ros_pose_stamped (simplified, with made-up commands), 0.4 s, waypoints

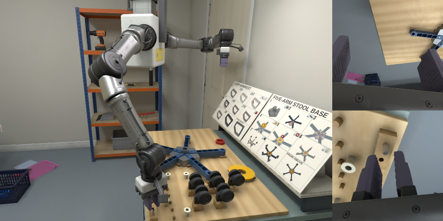R 222 -684 901, 0 0 -100, -70 -72 0, 20. L 470 130 1311, 0 0 -100, 0 -100 0, 94. Base. Camera 383 -1243 1406, -19 94 -29, 98 20 1
right_pose: {position: {x: 0.2225, y: -0.6839, z: 0.9006}, orientation: {x: -0.927, y: 0.376, z: 0.000, w: 0.000}}
right_gripper: {position: 0.0204}
left_pose: {position: {x: 0.4697, y: 0.1298, z: 1.3115}, orientation: {x: 1.000, y: 0.000, z: 0.000, w: 0.000}}
left_gripper: {position: 0.0940}
base: {forward: 0.0000, left: 0.0000, turn_left: 0.000}

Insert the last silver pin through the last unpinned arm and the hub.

right_pose: {position: {x: 0.2235, y: -0.6828, z: 0.8832}, orientation: {x: -0.926, y: 0.377, z: 0.006, w: 0.000}}
left_pose: {position: {x: 0.4690, y: 0.1293, z: 1.3111}, orientation: {x: 1.000, y: 0.000, z: 0.000, w: 0.000}}
